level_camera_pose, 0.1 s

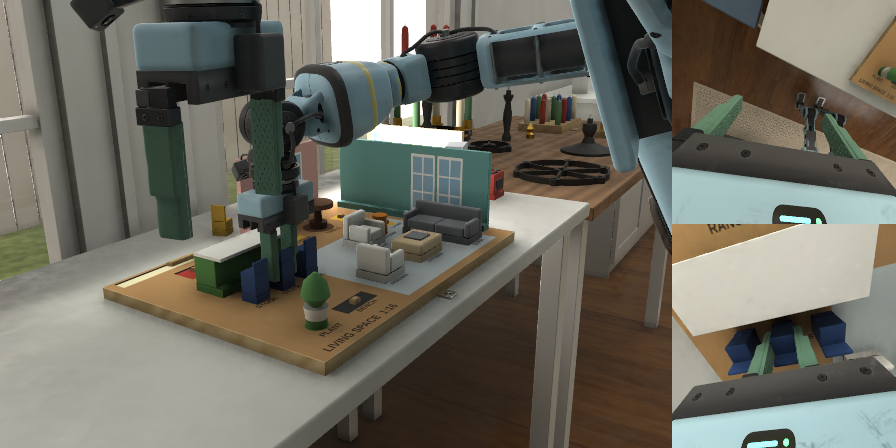R -89 347 907, 1 100 0, 59 -1 81, 27. L -82 123 468, 0 100 -1, 41 1 91, 110. Base. Camera 393, -1 30 95, 100 3 0
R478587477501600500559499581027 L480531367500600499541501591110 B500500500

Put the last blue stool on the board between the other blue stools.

R478587477501600500559499581042 L479531367
